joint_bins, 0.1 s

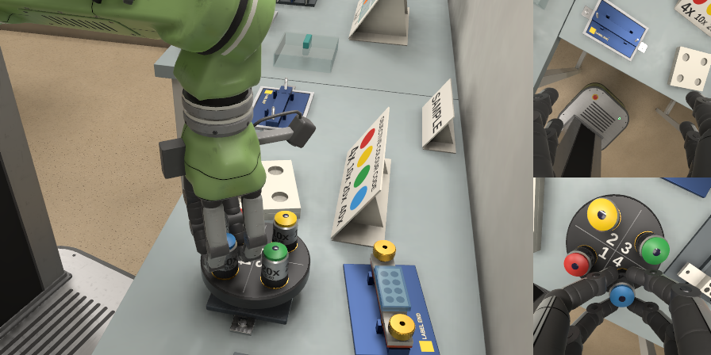R joints -8 16 42 35 143 113 -170, 589 -122 85, 0 0 -100, 78 -63 0, 7, tips 19 -11 147, 18 12 147, -18 12 147, -18 -12 147. L joints 0 -54 61 118 119 149 -106, 326 199 222, 22 0 -98, 69 -71 15, 126, tips 18 74 147, 18 -74 147, -18 -74 147, -18 74 147. Torso joints 795. Camera 827 -467 481, -39 70 -60, 87 49 2

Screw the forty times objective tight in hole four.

128 128 128 128 128 128 128 0 128 129 128 128 127 128 128 127 128 128 130 128 128 128 128 128 128 128 128 255 128 128 128 128 128 128 128 128 128 128 128 128 128
